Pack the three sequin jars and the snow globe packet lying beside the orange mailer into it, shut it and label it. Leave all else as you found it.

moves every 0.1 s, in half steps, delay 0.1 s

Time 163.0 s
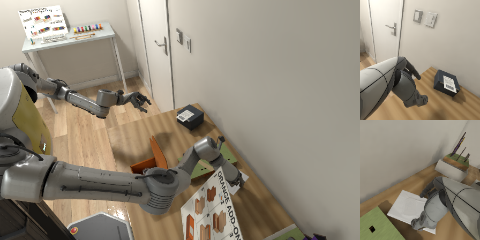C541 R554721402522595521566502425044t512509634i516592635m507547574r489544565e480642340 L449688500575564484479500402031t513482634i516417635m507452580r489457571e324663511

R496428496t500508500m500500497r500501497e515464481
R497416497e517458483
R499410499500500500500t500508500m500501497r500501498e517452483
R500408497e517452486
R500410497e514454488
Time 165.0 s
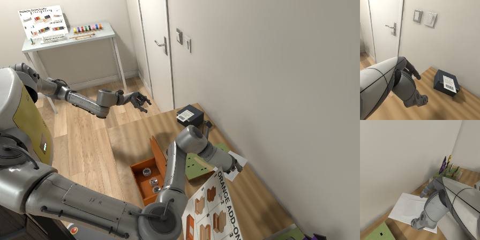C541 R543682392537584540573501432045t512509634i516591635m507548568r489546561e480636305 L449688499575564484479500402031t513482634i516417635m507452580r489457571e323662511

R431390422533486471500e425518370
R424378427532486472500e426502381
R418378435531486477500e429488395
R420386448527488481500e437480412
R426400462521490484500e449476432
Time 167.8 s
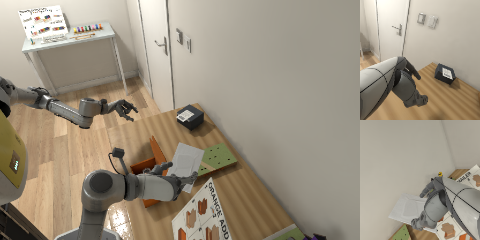C541 R496634350546544577586500449045t512509634i516591635m507548568r489546561e440633240 L431688479575564486482500402031t513482634i516417635m507452580r489457571e305662489

B463476506
B472483504
B484491502
hold
hold
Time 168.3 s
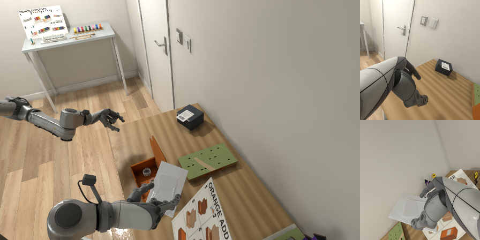C541 R485634334544544578587500451045t512509634i516591635m507548568r489546561e431633225 L417688463576564488483501401031t513482634i516417635m507452580r489457571e292663471

hold
hold
hold
hold
hold
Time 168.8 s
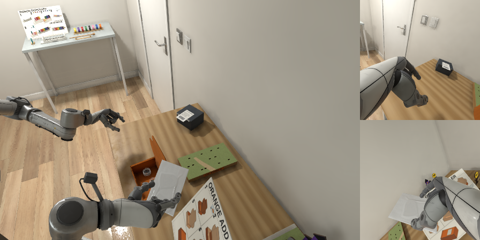C541 R485634336544544578587500451045t512509634i516591635m507548568r489546561e430633225 L418688464575565487483500401031t513482634i516417635m507452580r489457571e292663471

hold
hold
hold
R488514513494494500500e502522513
R479530527486486500500e502542521
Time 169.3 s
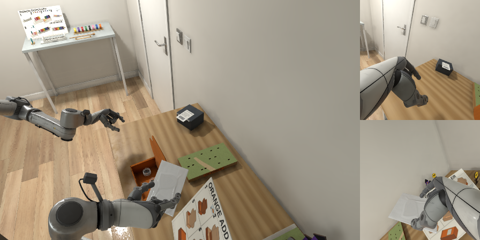C541 R485634336544544578587500451045t512509634i516591635m507548568r489546561e431633225 L418688464575565487483500401031t513482634i516417635m507452580r489457571e292663471

R475546543482480502500e509538528
R471554553479478502500e518524531
R467558557476476502500
R466558556476474502500
R464558554476474502500
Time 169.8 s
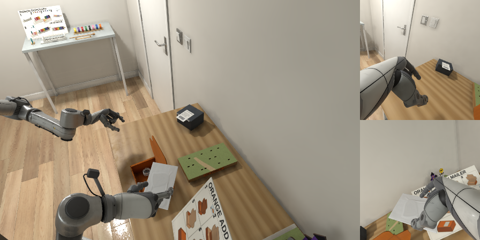C541 R478647347530558576594494467045t512509634i516591635m507548568r489546561e434641233 L418688464575565487483500401031t513482634i516417635m507452580r489457571e292662470

R466558556476474502500e528510540
R467558554475474503500
R469558556475474503500
R467558557476474502500
R466558556477474503500e527510553
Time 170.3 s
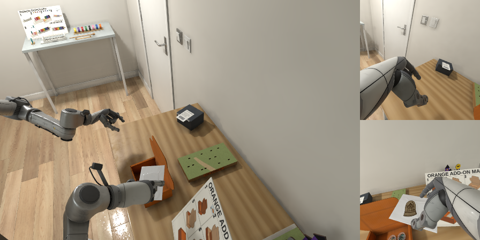C541 R469665362512575565599491493045t512509634i516591635m507548568r489546561e440646245 L418688464575565488484500401031t513482634i516417635m507452580r489457571e292662470

R466558556476474505500e529506559
R467558557475474503500e528506563
R467558557476474502500e525506569
R466558556476476502500e523506569
R467556554476476502500e520506572
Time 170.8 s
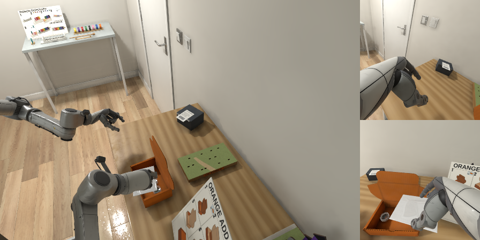C541 R459682378496588547598494519045t512509634i516591635m507548568r489546561e447649262 L418688464575565487484500401031t513482634i516417635m507452580r489457571e292663471

R470552552479478502500e517504569
R477540539484482502500
R482526524489488500500
R490512510494494500500
hold
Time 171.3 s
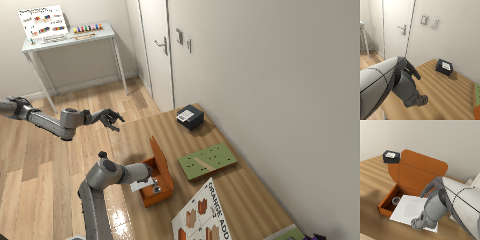C541 R452695390489595529593500536045t512509634i516591635m507548568r489546561e451650278 L418688464575564487483500401031t513482634i516417635m507452580r489457571e292662470

hold
hold
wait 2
R500498497
hold
hold
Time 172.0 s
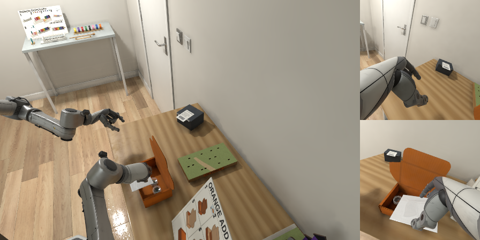C541 R452696390488595528593501537045t512509634i516591635m507548568r489546561e451650278 L418688464575564487483500401031t513482634i516417635m507452580r489457571e292662470

hold
R513506512
R526514531
R532518536500498500500
R530520535e505498532
R523528525
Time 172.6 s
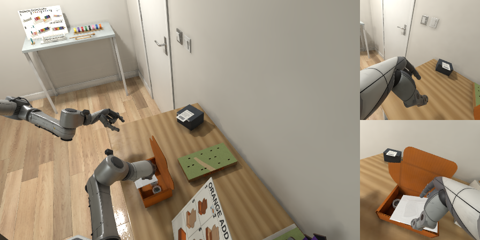C541 R456699395488595528593501538045t512509634i516591635m507548568r489546561e451651283 L418688464575565487483500401031t513482634i516417635m507452580r489457571e292662470

R513536515
R504540504
R501540499
R500538497
R499534496e490514502
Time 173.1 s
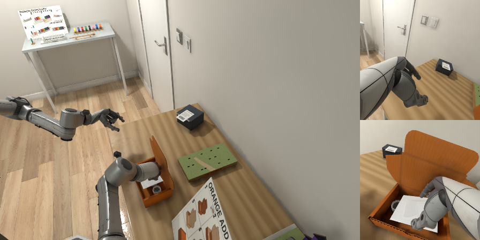C541 R460709400487595528593501538045t512509634i516591635m507548568r489546561e449655286 L418688464575564487483500401031t513482634i516417635m507452580r489457571e292662471

R499528496e493510502
R499520499e494510503
R499512499
hold
hold
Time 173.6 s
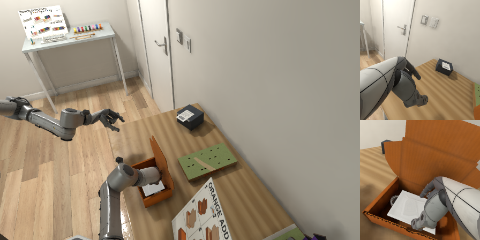C541 R460716400488595528593501538045t512509634i516591635m507548568r489546561e447658287 L418688464575564487483500401031t513482634i516417635m507452580r489457571e292663471

hold
Rt500507500i500493500
Rt500503500i500498500m500499505r500499504
Rt500499500i500503500m500501508r500497507
Rt499497500i500505500m500501509r500497508
Rm500500507r500499506
Rm500499505r500500504
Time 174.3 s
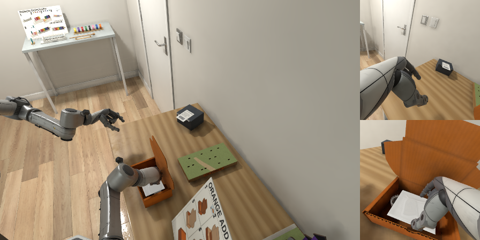C541 R460716400488595528593501538048t511507634i516595635m507548577r489543568e447658287 L418688464575564487483500401031t513482634i516417635m507452580r489457571e292663471

hold
hold
R500492497
R500480497
R499462499
R499446499
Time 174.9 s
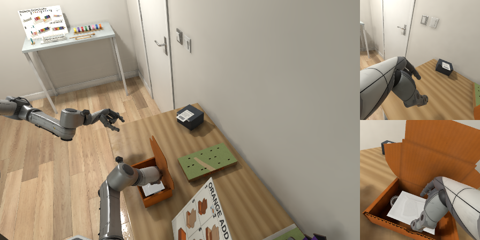C541 R460714400488595528593501538050t511506634i516596635m507547580r489543571e447657286 L418688464575564487483500401031t513482634i516417635m507452580r489457571e292663471

R499442496e521468501
R499448496e520468500
R500462497
R499482499
hold
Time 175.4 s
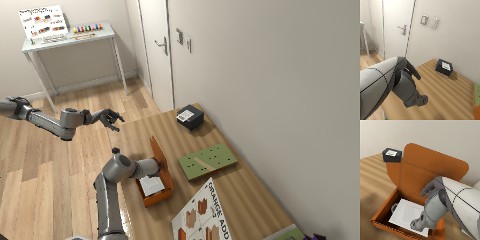C541 R460701399488595529593501538050t511506634i516596635m507547580r489543571e451651286 L418688464575564487483500401031t513482634i516417635m507452580r489457571e292662471

hold
hold
R499482472t500502500i500497500
R502464443t501505500i500493500
R501450421t501508500i500490500
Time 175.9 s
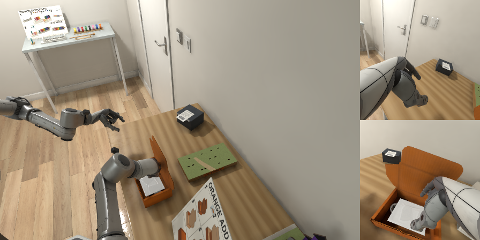C541 R460698396488595528593501538048t511507634i516595635m507547580r489543571e452650284 L418689464575564487483500401031t513482634i516417635m507452580r489457571e292663471

R501442409500500503500t502510500i500489500e508450416
R504438404t501510500i500495500e507438409
R507436404t501508500i500495500e500434411
R512436406497502503500t499500500i501495500
R521436409t500511498i502482497m500500497r500501498
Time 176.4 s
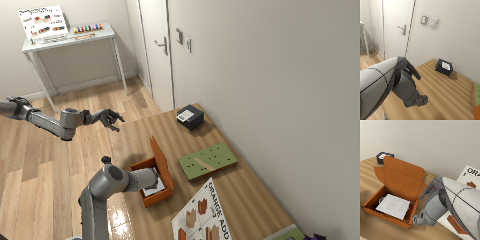C541 R462682372487595529593501537029t514520634i516583636m507547580r489543571e453637261 L418688464575564487483500401031t513482634i516417635m507452580r489457571e292663471

R532434414497502503500t500499500i500499500m500499500r500501500
R544432420499504504500t500499500i499502500r500500501
R555432428499506504500t500497500i499508501m500500501e482410438
R565434435497508503500e484414454
R572438445497508503500t500501500e485426466
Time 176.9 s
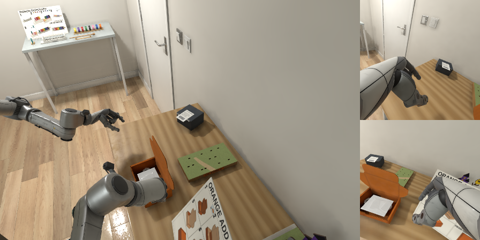C541 R474665351486595528594504533026t514521634i516579635m507547580r489543572e448615240 L418688464575564487483500401031t513482634i516417635m507452580r489457571e292663471

R578440453499510504500
R587442459500510503500
R593444464499510501500
R591446468497512503500
R593448470497512503500
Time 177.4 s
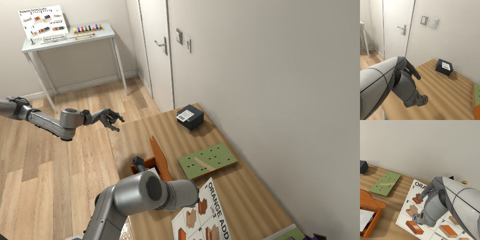C541 R497650339485595528597508525026t514521634i517580635m507547580r489543572e446600235 L418688464575564487483500401031t513482634i516417635m507452580r489457571e292662470

R597458471497512506500
R600472474493512510500
R600498482490512516500
R593522490488512521500
R571532496489510520500
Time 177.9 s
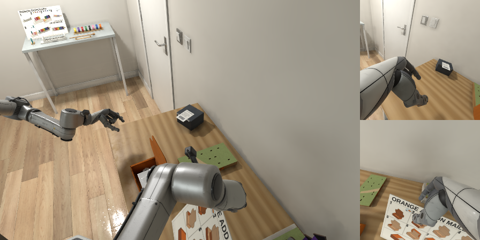C541 R524644333476594525597521514026t514521634i517580635m507547580r489543572e452597245 L418688464575565488484500401031t513482634i516417635m507452580r489457571e292662470

R544528501492506514500e528508560 Le503502500
R517516500
hold
R494500497499500499500
R497500497
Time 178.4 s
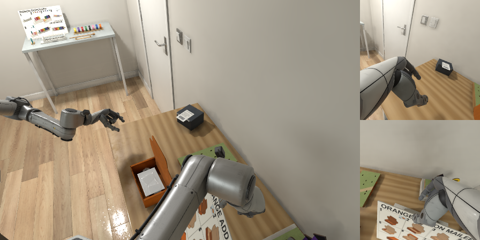C541 R532648333468592522595531509026t514521634i517580635m507547580r489543572e458598257 L418688464575564487483500401031t513482634i516417635m507452580r489457571e292663470

R500500500
R499502501
R490516499
R479530496
R476536493
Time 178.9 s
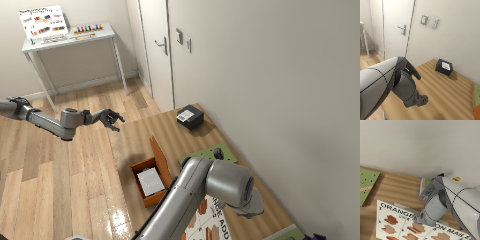C541 R531651332468592521595531509026t514521634i517580635m507547580r489543572e458599256 L418688464575565487483500401031t513482634i516417635m507452580r489457571e292663470

R477536495
R479534496
R482530496
R489518497
hold
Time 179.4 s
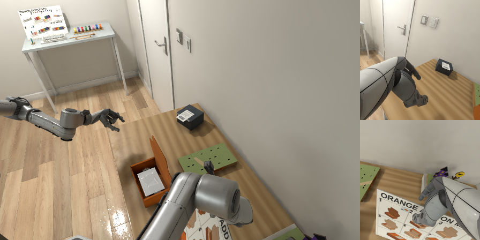C541 R526661331468592521595530509026t514521634i517580635m507547580r489543572e456603252 L418688464575565487483500401031t513482634i516417635m507452580r489457571e292663470

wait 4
R496498501
hold
hold
hold
Rt501503500i500497500
Rt501504500i500496500
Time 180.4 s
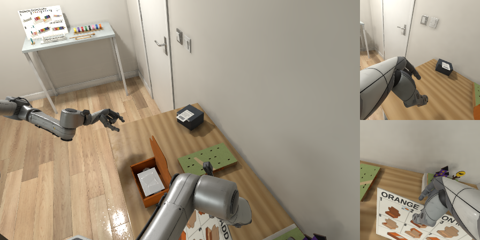C541 R526661332468592521595531509026t514521634i517580635m507547580r489543572e456604252 L418688464575565487483500401031t513482634i516417635m507452580r489457571e292663470

Rt501504500i500496500
Rt501504500i500496500
Ri500496500
Rt500503500i499496500
Rt500503500i499496500
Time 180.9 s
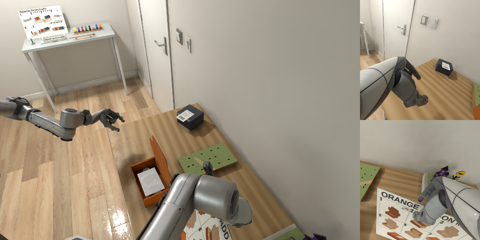C541 R526661332468592521595531509017t515527634i517574635m507547580r489543572e456604252 L418688464575565487483500401031t513482634i516417635m507452580r489457571e292663470

Rt501503500i500496500
Rt500503500i500495500
Rt501503500i501495500
Rt500503500i500495500
Rt500503500i500495500
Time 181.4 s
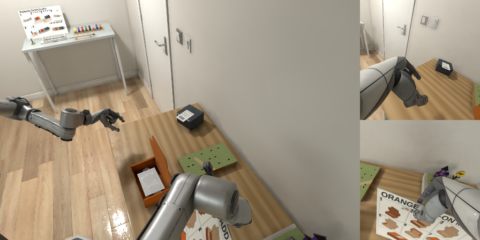C541 R526661332468592521595531509010t515531634i517567635m507547580r489543572e456604252 L418688464575565487483500401031t513482634i516417635m507452580r489457571e292663470

Rt500503500i500495500
Rt501503500i501495500
Rt501504500i501495500
Ri501495500
Rt500503500i500495500
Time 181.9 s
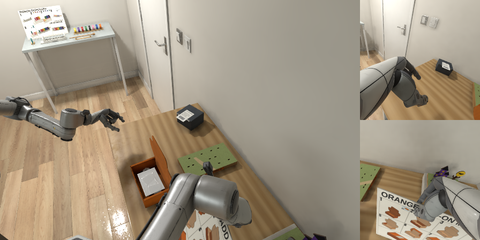C541 R526661332468592521595531509001t516536634i518560636m507547580r489543572e456604252 L418688464575565487483500401031t513482634i516417635m507452580r489457571e292663470

Rt500503501i500496500
Rt501504500i500499499
Rt501504500
Rt500502500i500499500
Rt501506498i501494498r500500499
Rt501510497i502490497m500500497r500500497
Rt501512496i502487495
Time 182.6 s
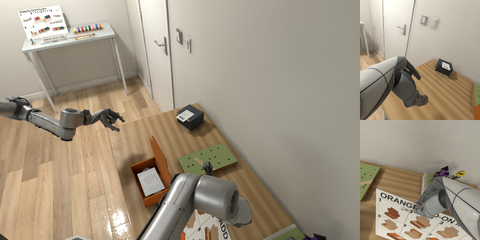C541 R526661332468592521595531509000t517540635i518556636m507547580r489543572e456604252 L418688464575565487483500401031t513482634i516417635m507452580r489457571e292663470

Rt501512496m500500496r500500497
Rt501512496m500500497r500500497
Rt501512496m500500497r500500497
Rt501511496m500500497r500500497
Rt501511496m500500497r500501497
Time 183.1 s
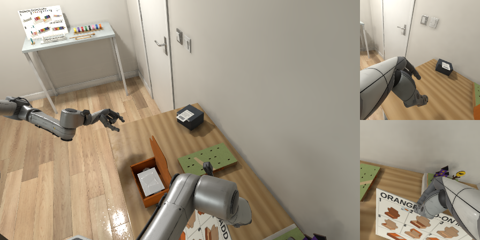C541 R526661332468592521595531509000t517541634i518555635m507547575r489543566e456604252 L418688464575565487483500401031t513482634i516417635m507452580r489457571e292663470

Rt501511496m500500497r500501497
Rt501511496m500500497r500501497
Rt501511497m500500497r500501497
Rt501511497m500501497
R500496503500502500500t501511497r500501499
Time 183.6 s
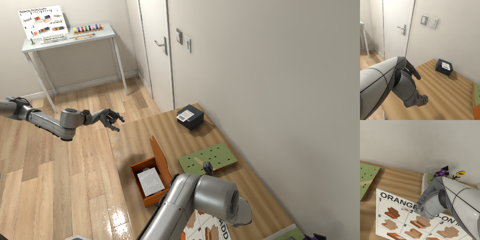C541 R526661332468592521595531509000t517541634i518555635m507547570r489545562e456604252 L418688464575565487483500401031t513482634i516417635m507452580r489457571e292663470

R507496510t501511496m500501499r500502499
R512496517500504500500t501511496
R513496518t501511496
R514496517500504497500t501511496
R514496517500504497500t501511496
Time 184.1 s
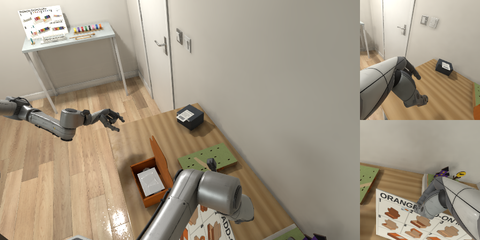C541 R529661334468592522595531507000t517541634i518555635m507548568r489547560e458604256 L418688464575565487483500401031t513482634i516417635m507452580r489457571e292663470

R514496517500504500500t501511496
R514496517500504500500t501511497
R514496517t501511497
R512496517501504499500t501511497
R509496511t501511496
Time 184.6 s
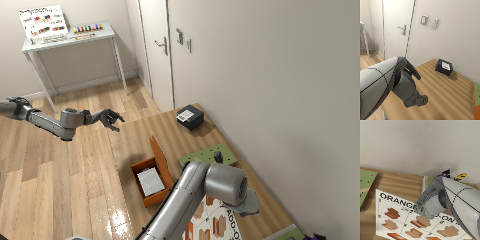C541 R533661339469592523595531504000t517541634i518555635m507548568r489547560e460606262 L418688464575565487483500401031t513482634i516417635m507452580r489457571e292663470

R503496506t501511496
Rt501511496
Rt501511496
Rt501511496
Rt500506498i501494498 Lt500497500i500504500
Rt500500501i500500501 Lt501496500i501505500
